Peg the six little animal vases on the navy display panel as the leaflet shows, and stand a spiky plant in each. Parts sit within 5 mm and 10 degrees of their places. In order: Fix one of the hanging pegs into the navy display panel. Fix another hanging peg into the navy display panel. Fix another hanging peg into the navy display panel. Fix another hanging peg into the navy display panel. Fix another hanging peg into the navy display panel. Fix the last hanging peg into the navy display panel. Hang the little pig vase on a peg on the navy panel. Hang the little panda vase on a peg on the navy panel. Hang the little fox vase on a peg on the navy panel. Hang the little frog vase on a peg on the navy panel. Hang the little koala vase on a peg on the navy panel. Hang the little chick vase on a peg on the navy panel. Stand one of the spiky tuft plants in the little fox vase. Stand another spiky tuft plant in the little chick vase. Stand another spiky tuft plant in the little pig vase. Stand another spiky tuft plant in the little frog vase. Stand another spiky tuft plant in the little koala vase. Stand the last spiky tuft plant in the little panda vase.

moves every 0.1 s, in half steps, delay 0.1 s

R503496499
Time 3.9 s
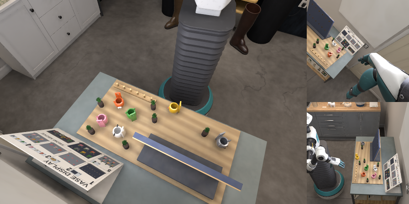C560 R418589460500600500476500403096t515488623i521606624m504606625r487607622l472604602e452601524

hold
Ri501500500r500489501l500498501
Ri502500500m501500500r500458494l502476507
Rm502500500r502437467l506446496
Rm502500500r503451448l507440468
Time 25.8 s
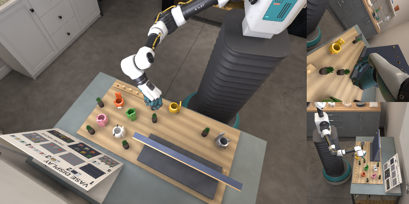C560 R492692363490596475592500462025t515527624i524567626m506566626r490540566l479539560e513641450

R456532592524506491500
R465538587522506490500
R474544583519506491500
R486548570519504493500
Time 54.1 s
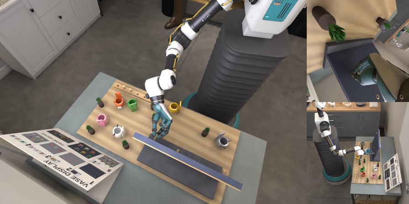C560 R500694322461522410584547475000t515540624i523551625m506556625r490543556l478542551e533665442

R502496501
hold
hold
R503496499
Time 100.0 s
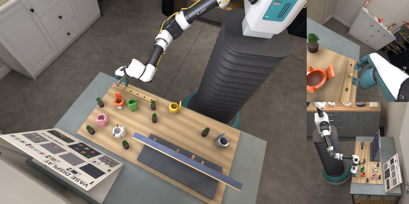C560 R454712407500600500425500566026t515526625i523567625m507567625r490540566l479539560e523655455

R501496498
hold
hold
hold
R503514499t500506500i500496500m500495500
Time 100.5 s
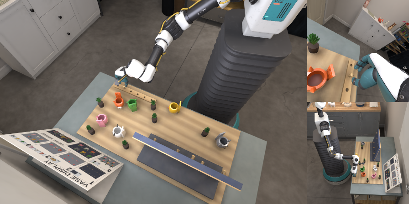C560 R454712407500600500425500566026t515526625i523567625m507567625r490540566l479539560e523655454

R503530497
R504534495t500506500i500496500m500495500
R503524497t500506500i500496500m500495500
R503514499t500505500i500496500m500495500
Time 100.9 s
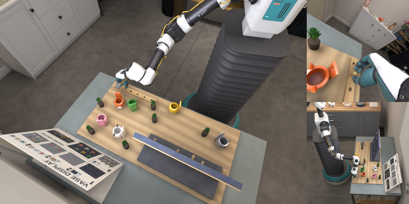C560 R454718406500600500425500566014t515533625i523563625m507562625r490540566l479539560e525658451

R502506501t500506500i500496500m500495500
R502500501t500506500i500496500m500495500
R502498501t500506500i500495500m500495500
Rt500503499i500499500m500499500
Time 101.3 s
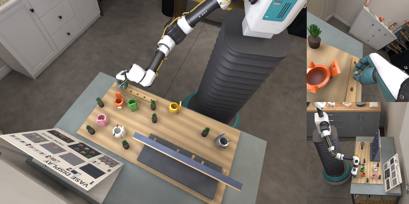C560 R454720406500600500425500566003t515539625i524558626m507555626r490540566l479539560e527659450

Rt501507497i499498499m499498498r500500499l500500499
Rt501511495i499496498m499497497r500500497l500500497
Rt501510497
Ri499494498r500500497l501500497
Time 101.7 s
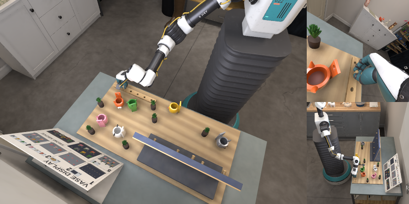C560 R454720406500600500425500566000t515542624i524559626m506554624r490540563l479539557e527659450

Rt501507498m500498500r500500497
R502494501l501501498
R502482501m500499500r500500497l500500498
R505468498499500502500
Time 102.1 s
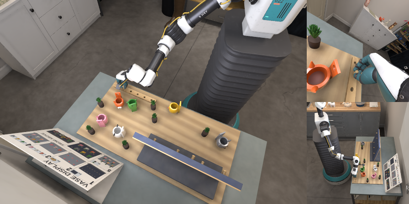C560 R454719406500600500425500566000t515542624i524559626m506553625r490540560l479540554e526659451

R515460482497498507500i499493498r500501497l500500498
R528458467493496515500
R541456448489494519500
R548452436486492522500t502506498i498494498r500501499l500501499
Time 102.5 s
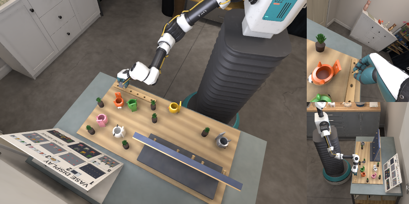C560 R457712401493600497424496565000t514542624i524558626m506553625r490541558l479540553e526658453

R551448426482490525500t502507498
R549446421479490523500r500501499l500501499
R547446420477490522500r500501499l500501499
R545446419476490524500
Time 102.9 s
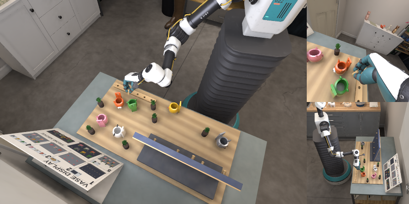C560 R467700383475595480421491560000t514542624i524558626m506553624r490542557l478541551e533665451

R545448419476490524500
R547448420474488523500
R549450421475488522500
R551454422475488522500
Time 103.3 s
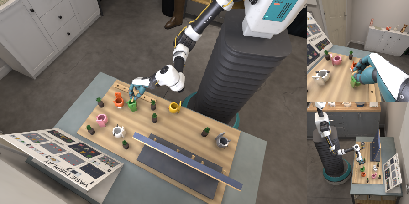C560 R476689366462584462418488556000t514542624i524558626m506553624r490542556l478542551e543672443

R552454423475488522500t503506498m501500500r499501500
R554454424475488522500t503507497i499493497
R554456424473488521500
R556456424473488521500
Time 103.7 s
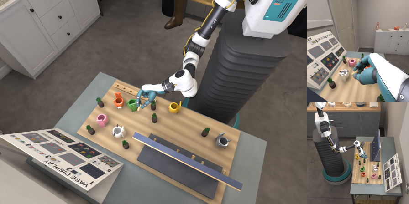C560 R485680351454572447416485552000t515541624i524558625m507553625r490543556l478542551e552676436

R559456428476488520500t502508498i498494498
R561456429476488520500
R562456427476488520500
R561456429478488521500
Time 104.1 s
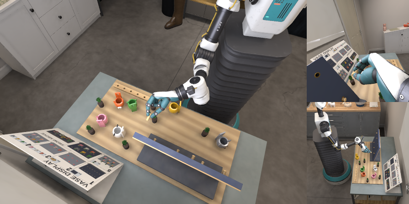C560 R498670332450552430414481547000t515542624i524559625m507554625r490543556l478542551e568678425

R558456434478488519500
R556460440479486517500
R550466448482488516500
R543470454483488514500
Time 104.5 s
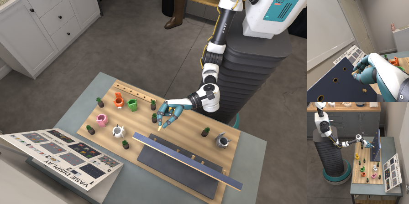C560 R508662320451537421413476544000t515542624i524559625m507554625r490543556l478542551e574678419

R526480461487490509500
R510490467493494506500
R502496481497496503500
hold
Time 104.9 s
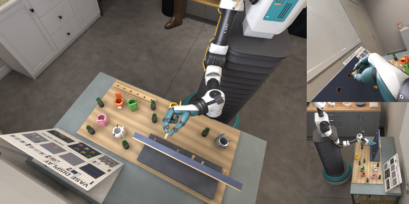C560 R512659312453528416413474541000t515542624i524559625m507554625r490543556l478542551e576676415

hold
hold
hold
hold
hold
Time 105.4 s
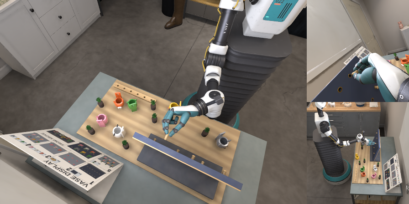C560 R512659311453527416412474540000t515542624i524559625m507554625r490543556l478542551e576676415

R503496503
hold
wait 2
R501502494495498502500
R497508488489496504500
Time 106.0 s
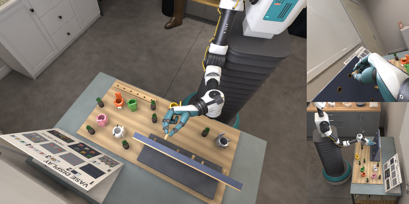C560 R512659311454526415412474540000t515542624i524559625m507554625r490543556l478542551e576676415

R495508487492496503500
R497504492495496502500
R500500496
R502498496
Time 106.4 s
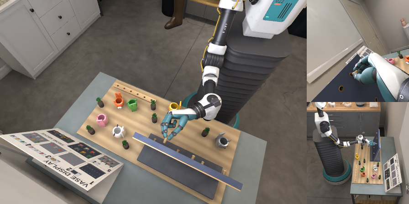C560 R511661309455521413412474539000t515542624i524559625m507554625r490543556l478542551e574675415

hold
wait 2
R502496501
R500496500501498498500
R499496497
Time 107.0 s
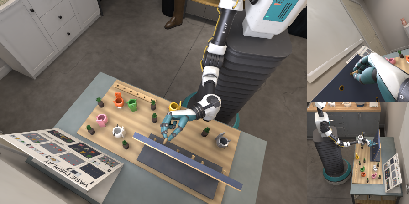C560 R511661308456521413411475539000t515542624i524559625m507554625r490543556l478542551e573675414

R499496497
R499498497
R500498496
R500498496
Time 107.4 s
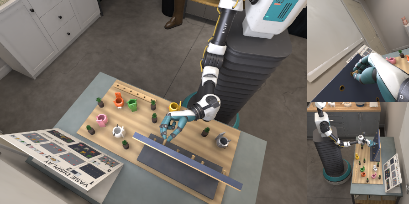C560 R510661307456522413411475538000t515542624i524559625m507554625r490543556l478542551e573675413

R504496502
hold
hold
hold
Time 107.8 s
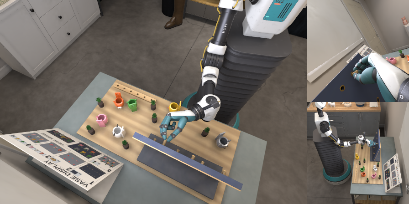C560 R510661307456522413411475538000t515542624i524559625m507554625r490543556l478542551e573675413

hold
hold
R507494510
R510492518
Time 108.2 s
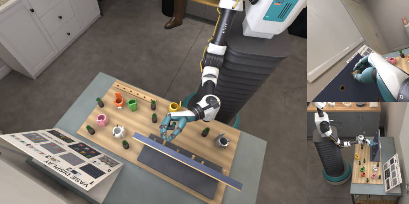C560 R510661307456522413411475538000t515542624i524559625m507554625r490543556l478542551e573675414

hold
R504494506
hold
hold
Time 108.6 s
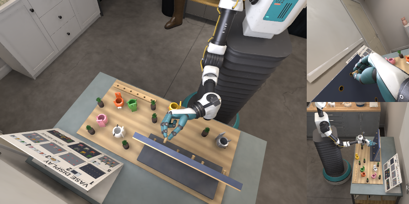C560 R511660309456522413411475538000t515542624i524559625m507554625r490543556l478542551e574676415

R503498499502500501500
R502498496503500499500
R501498494503500499500
R499498493
R500498496
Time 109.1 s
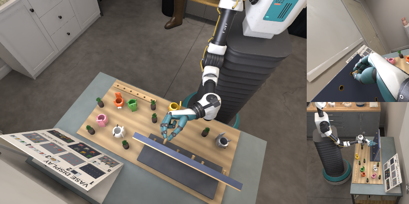C560 R511661308456524413411475538000t515542624i524559625m507554625r490543556l478542551e574675414

R500498496
R500498496
R498498495
R503496503
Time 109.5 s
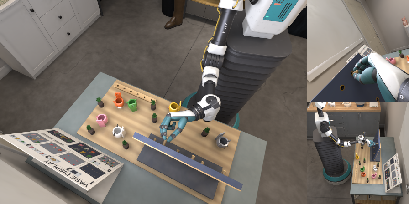C560 R510661307456524413411475538000t515542624i524559625m507553624r490543556l478542551e573674413

Rm500501501
hold
hold
R504496502
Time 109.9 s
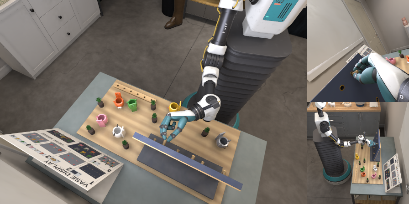C560 R510661307456524413411475538000t515542624i524559625m507554625r490543556l478542551e573675413

hold
R505496504t502504498i499495498
R508494512r500500501l501499501
R509492515i499494498
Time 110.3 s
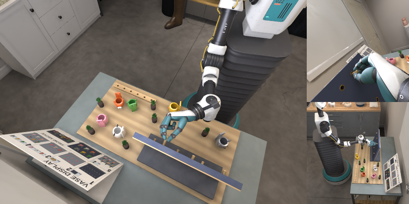C560 R511661307456524413411475538000t515541624i524559625m507554625r490543556l478542551e574675414

R506492511r500499501l501499502
hold
hold
hold
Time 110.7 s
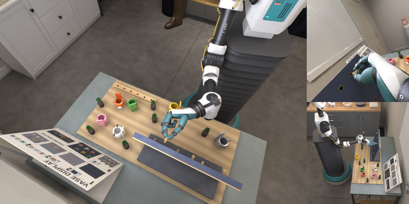C560 R511660309456524413411475538000t515541624i524559625m507554625r490542558l479541553e574676415

R503498499500502500500
R502498495499506502500
R500498491499508502500
R499496493
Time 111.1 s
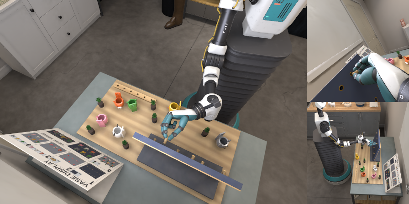C560 R511661308453523415412474541000t515541624i524559625m507554625r490542558l479541553e574675413

R500496496
R500498496
R500498496
R500498496
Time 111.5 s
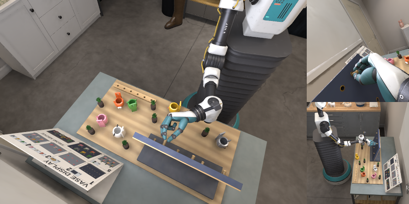C560 R510661307453523415413474541000t515541624i524559625m507554625r490542558l479541553e574674412

R498498495
R497500492
R498500490
R500498491
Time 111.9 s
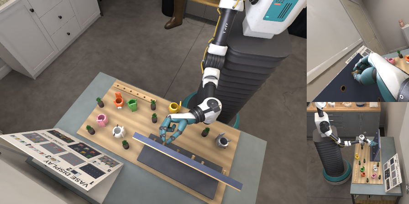C560 R509662305453523415413474541000t515541624i524558625m507554625r490542558l479541553e573673410

R499498493
R500498496
hold
R502496501
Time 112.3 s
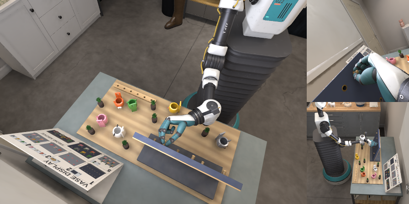C560 R509662303453523415413474541000t515541624i524558625m507554625r490542558l479541553e573672409

Rt501505499r500500501
Rt501504499i499496499
Rt500502500i500498500r500500499
R503496503t500499500i500501500m500501500r500500499
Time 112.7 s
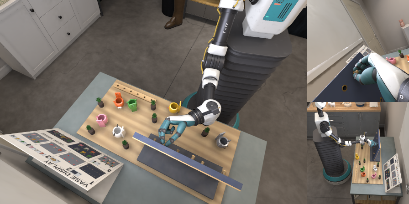C560 R509662303453523415413474541001t515541624i524559626m507554625r490542558l479540553e573672409

Rt500497500i500503500m500503500
R505496504t500495500i500505500m500505500
R508494510t500488500i500511500m500513500r500500502l500500502
R511490520i500507500m500510500r500499504
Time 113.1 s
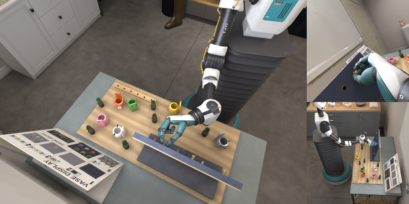C560 R509662304453523415413474541013t515535624i524565626m507561625r490542559l478540554e573672409

R510486526i499501500
R504484530t500497500r500500503l500500502
R491484525r500500503
R478484519l500500502
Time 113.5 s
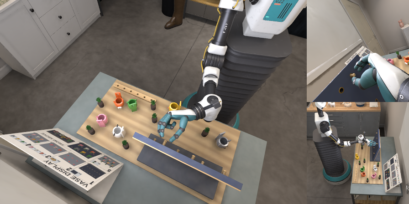C560 R509660310453523415413474541024t515527624i523567626m507567625r490541563l478540556e573675414

R479488508r500500502
R486492502r500500502l500500502
R494496495
R497498492r500499501
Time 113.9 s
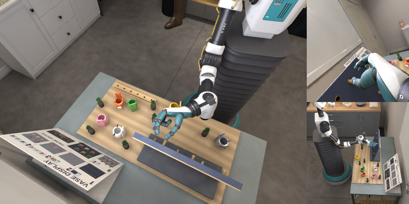C560 R505659310453523415413475541024t515527624i523566626m507567625r490541566l478540558e570674414

R500498491l501499501
R499500493
hold
Rt500499500
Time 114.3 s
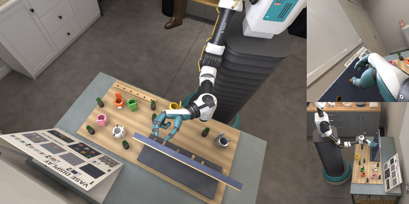C560 R505659309453523415413474541024t515528624i523566626m507567625r490540566l479539559e570674413

hold
R501498498
hold
Rt500498501
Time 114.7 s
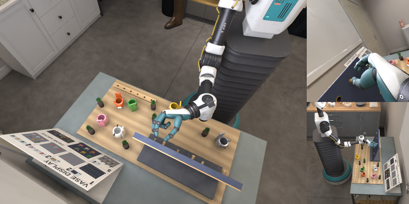C560 R505659309453523415413474541024t515528624i523566626m507567625r490540566l479539559e570674413

hold
R508494512
R514492526
R523492541
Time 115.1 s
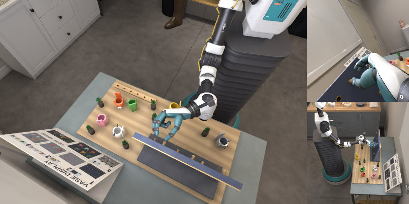C560 R506659311453523415413475541026t515526625i523566626m507567625r490540566l479539559e571675415

R529494548t500501500
R523496537
hold
R501496503
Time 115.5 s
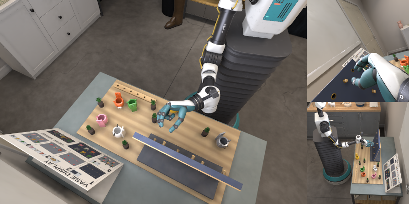C560 R510658318453523415413475541025t515527625i523566626m507567625r490540566l479539559e574678421

hold
hold
R504496502
hold
R506496501
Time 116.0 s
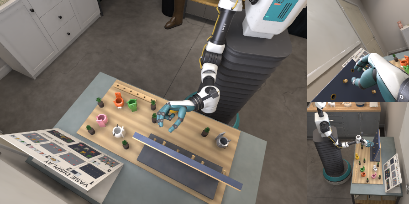C560 R509658318453523415413474541025t515527625i523566626m507567625r490540566l479539559e573678421

hold
hold
hold
hold
B499498501
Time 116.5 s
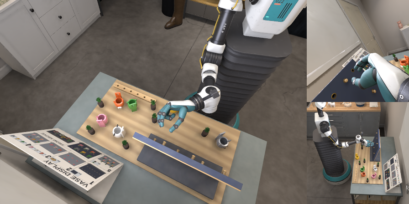C560 R510658317453523415413474541025t515527625i523566626m507567625r490540566l479539559e574678420

B497494503
B495490505
B493487506
B492484508
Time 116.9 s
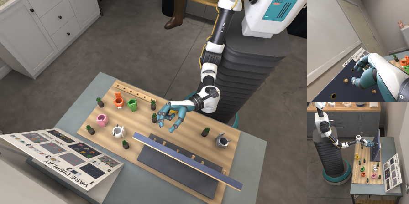C560 R509658318454523414412474540025t515527625i523566626m507567625r490540566l479539559e570678422

B490481510
B489478511
R504496502 B487475512
B486472514
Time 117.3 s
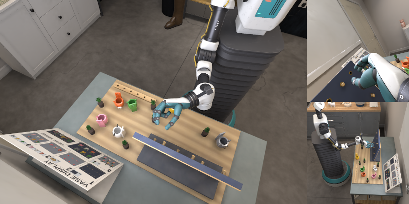C560 R505658321456523413411474538025t515527625i523566626m507567625r490540566l479539559e563678427

B485469516
B484467517
B482465517
B481462519
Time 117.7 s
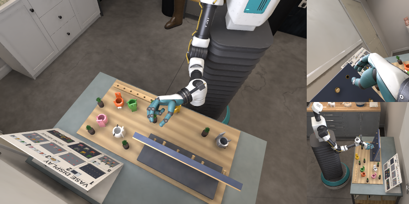C560 R499658324460523411409475534025t515527625i523566626m507567625r490540566l479539559e552678433

B480460520
B480460520
B479459521
B479457521
